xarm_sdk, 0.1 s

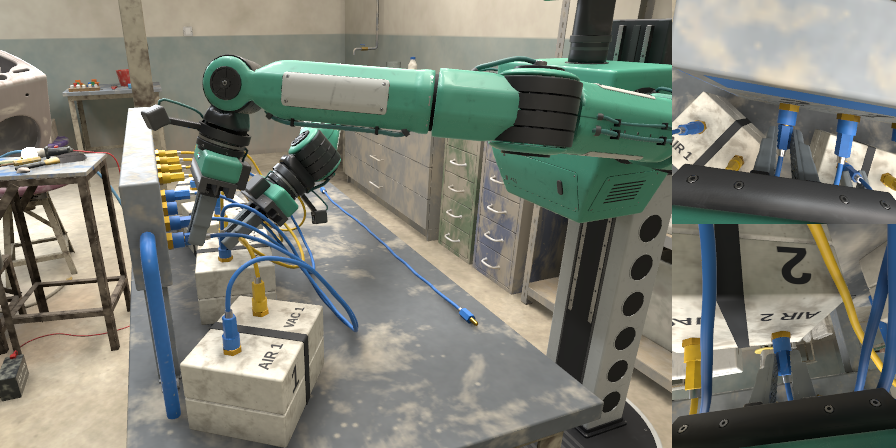R 795 26 937, 80 14 -58, -17 99 0, 16. L 853 153 1005, 35 0 -94, -1 -100 0, 15. Base. Camera 892 829 1270, -32 -88 -36, -94 35 -1
right.set_servo_cartesian([795.1, 26.2, 937.3, 179.8, 54.3, -170.6])
right.set_gripper_position(120)
left.set_servo_cartesian([852.8, 153.0, 1004.9, -180.0, -20.5, -0.4])
left.set_gripper_position(118)
base.move(0.0, 0.0, 0.0)

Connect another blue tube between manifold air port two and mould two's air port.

right.set_servo_cartesian([799.6, 24.9, 907.8, 179.7, 50.6, -170.7])
right.set_gripper_position(2)
left.set_servo_cartesian([868.4, 155.6, 1000.1, -179.9, -23.0, -0.4])
left.set_gripper_position(3)
